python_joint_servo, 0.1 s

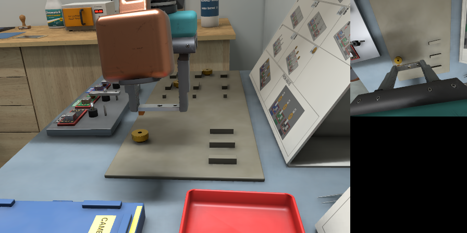R joints 14 16 84 0 79 91, 801 -187 71, 0 0 -100, 97 -26 0, 60. Camera 769 -625 230, 11 92 -38, 99 -14 -5
arm.servo_j([0.248, 0.288, 1.471, 0.003, 1.378, 1.584])
arm.gripper.move(0.060)

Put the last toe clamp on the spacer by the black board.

arm.servo_j([0.191, 0.187, 1.606, 0.004, 1.346, 1.632])
arm.gripper.move(0.055)
